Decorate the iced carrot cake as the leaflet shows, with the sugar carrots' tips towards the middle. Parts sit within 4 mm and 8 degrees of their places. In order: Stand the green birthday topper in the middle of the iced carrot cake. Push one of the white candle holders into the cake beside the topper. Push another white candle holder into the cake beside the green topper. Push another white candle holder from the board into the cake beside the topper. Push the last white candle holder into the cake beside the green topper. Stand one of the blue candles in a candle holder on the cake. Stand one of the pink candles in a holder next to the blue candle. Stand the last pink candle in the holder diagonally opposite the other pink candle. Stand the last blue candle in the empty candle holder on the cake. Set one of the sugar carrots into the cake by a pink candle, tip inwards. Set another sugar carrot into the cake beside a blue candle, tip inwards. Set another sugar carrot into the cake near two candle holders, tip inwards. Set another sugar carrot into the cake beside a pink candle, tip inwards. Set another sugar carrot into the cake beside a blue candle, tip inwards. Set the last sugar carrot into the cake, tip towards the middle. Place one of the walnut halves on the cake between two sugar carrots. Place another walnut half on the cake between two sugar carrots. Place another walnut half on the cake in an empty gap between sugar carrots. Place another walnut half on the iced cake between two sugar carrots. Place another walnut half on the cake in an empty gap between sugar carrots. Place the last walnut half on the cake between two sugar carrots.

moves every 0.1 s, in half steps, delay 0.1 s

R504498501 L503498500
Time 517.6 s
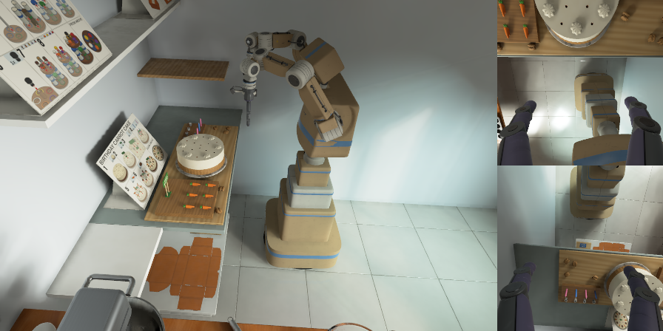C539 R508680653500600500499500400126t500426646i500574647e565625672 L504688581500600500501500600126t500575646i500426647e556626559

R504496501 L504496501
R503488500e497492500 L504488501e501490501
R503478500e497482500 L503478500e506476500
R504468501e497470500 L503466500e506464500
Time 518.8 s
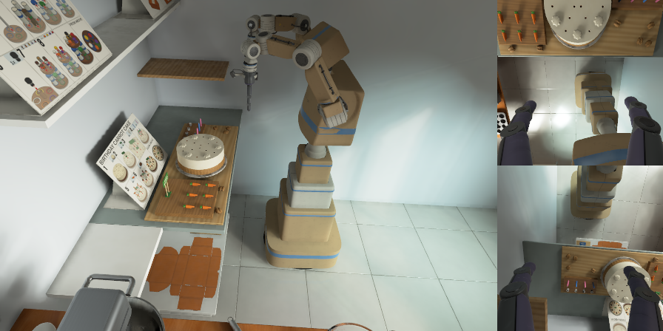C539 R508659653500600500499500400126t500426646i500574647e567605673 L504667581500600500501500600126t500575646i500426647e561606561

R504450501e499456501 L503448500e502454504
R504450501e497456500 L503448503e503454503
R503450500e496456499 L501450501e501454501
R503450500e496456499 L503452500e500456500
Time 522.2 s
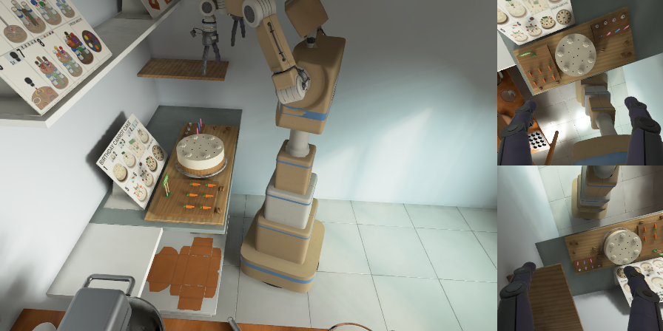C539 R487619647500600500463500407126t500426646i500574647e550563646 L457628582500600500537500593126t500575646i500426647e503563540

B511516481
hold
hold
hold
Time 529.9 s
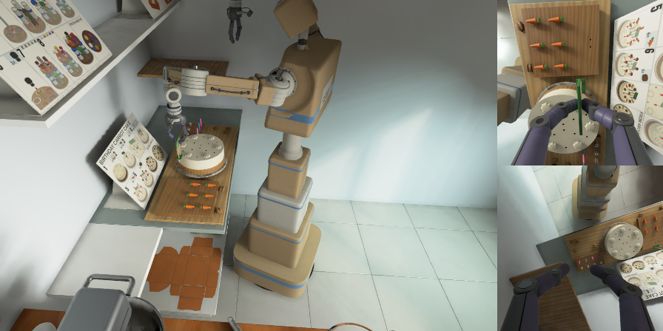C539 R486619647500600500459500409029t500477646i500522647e549562644 L426700546499600500400499506000t500508645i500493646e457611506

R504498501 L551500620
L556518615
L556530598
L554534585
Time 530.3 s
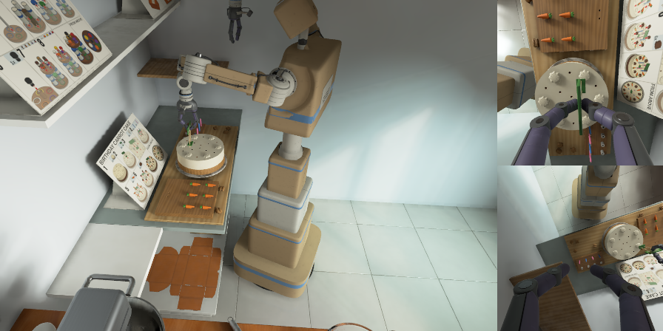C539 R486619647500600500459500409029t500477646i500522647e549563643 L437699572500600499400500506000t500508645i500493646e457611528

L537534554
L519532526
L506520506
hold
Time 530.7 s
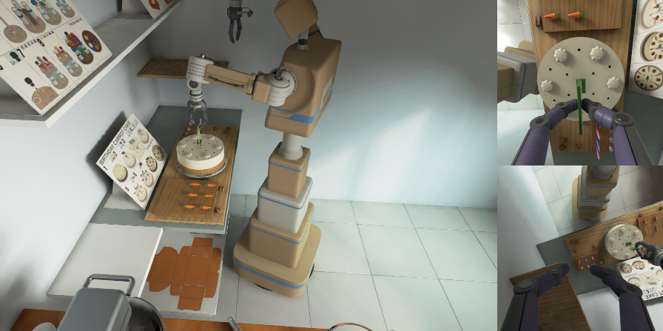C539 R486619647500600500459500409029t500477646i500522647e549563643 L443707582500600499400500506000t500508645i500493646e457615535

hold
hold
hold
hold
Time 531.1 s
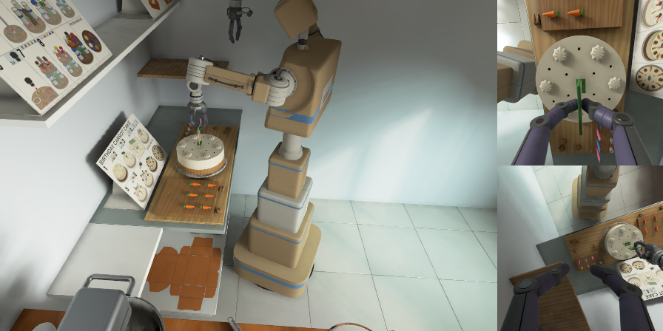C539 R486619647500600500459500409029t500477646i500522647e549563643 L443707581500600500400500506000t500508645i500493646e457615534

L504498498
hold
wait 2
L504500501
L504502504
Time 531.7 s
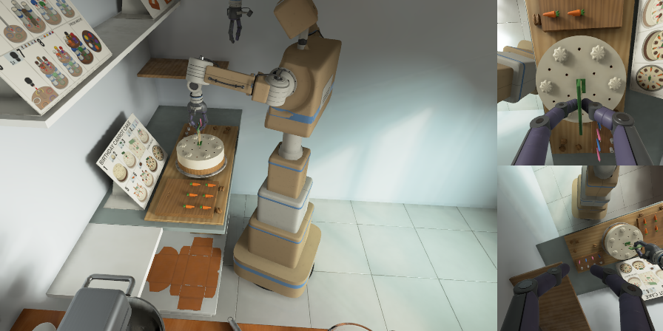C539 R486619647500600500459500409029t500477646i500522647e549563643 L443707581500600500400500506000t500508645i500493646e457616534

L504504507
L506506506
L504508504
L503510500
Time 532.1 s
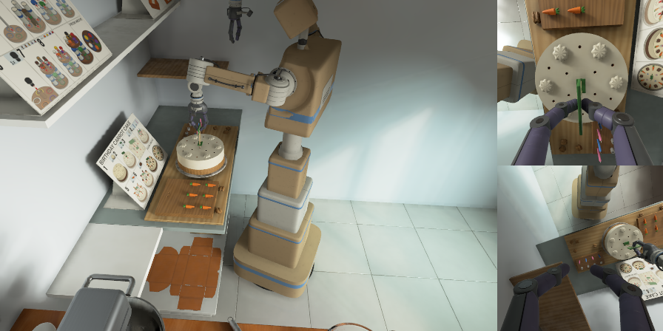C539 R486619647500600500459500409029t500477646i500522647e549563643 L443709582500600500400500506000t500508645i500493646e457617535

L503510500
L504510498
L503508500
L503508500
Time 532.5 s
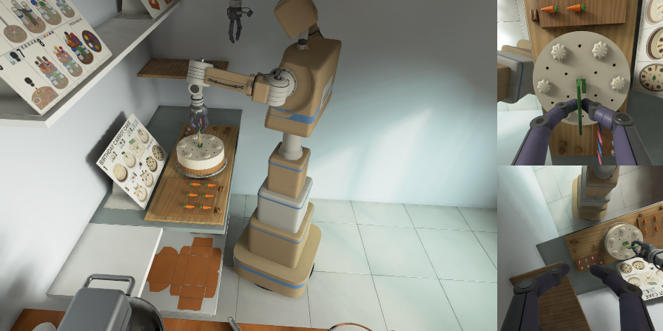C539 R486619647500600500459500409029t500477646i500522647e549563643 L443712582500600500400500506000t500508645i500493646e457618536

L503508500t500493497i500511495
Lt500499499i500502499
Lt500502500i500498500
L503496500t500504500i500496500
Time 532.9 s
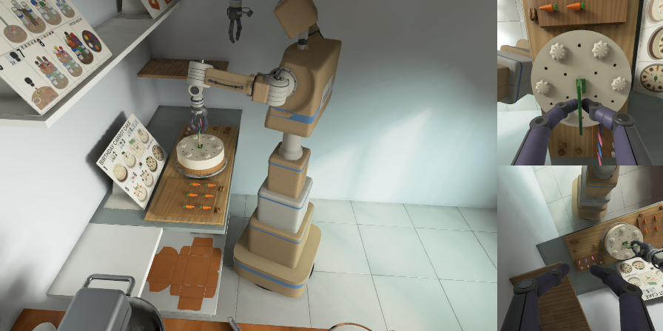C539 R486619647500600500459500409029t500477646i500522647e549563643 L443713582500600500400500506000t500509645i500492646e457619536

hold
hold
Lt500502500i500497500
hold
Li500498501
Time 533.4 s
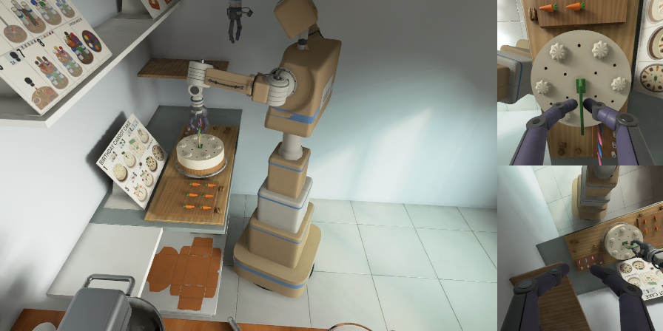C539 R486619647500600500459500409029t500477646i500522647e549563643 L443713582500600500400500506008t500513645i500488646e457619536

L503490500t500501501
L504472498
L504450498
L503432500
